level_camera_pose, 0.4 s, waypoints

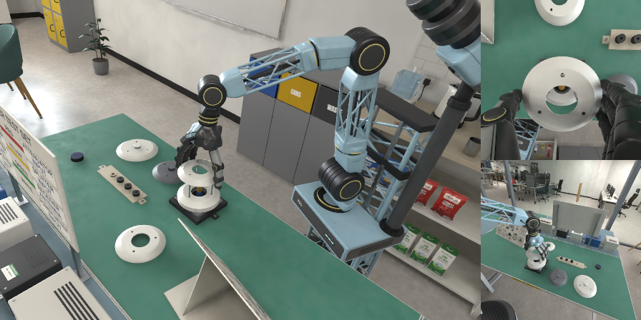R -53 672 880, -6 99 -8, -73 2 68, 144, tips 0 -83 178, 30 80 180, 0 84 178, -30 79 180. Base. Camera 826, 7 57 82, 99 -12 0
R487668470494599492427502568144t500500500i500500500m500500500r500500500 B500500500

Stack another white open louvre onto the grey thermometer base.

R487670470493599490427502568129t500512502i500496502m500486504r500498501
